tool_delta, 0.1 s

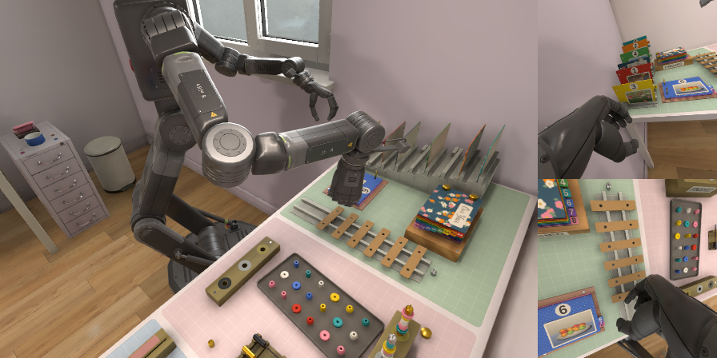R 168 550 648, -8 73 68, -12 67 -74, 17, tips 15 24 124, 15 69 125, 7 43 74, -10 40 66, -22 39 59. L 170 528 1062, 5 93 -37, -94 18 30, 31, tips 15 -24 124, 21 -70 125, 4 -69 125, -12 -70 122, -28 -72 109. Base. Camera 644, -4 60 80, 100 7 0

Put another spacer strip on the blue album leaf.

R493502496478492480500t500500500i500499500m500500500r500500499l501500500 L500500500i500500500m500500500l500500500 B500500500
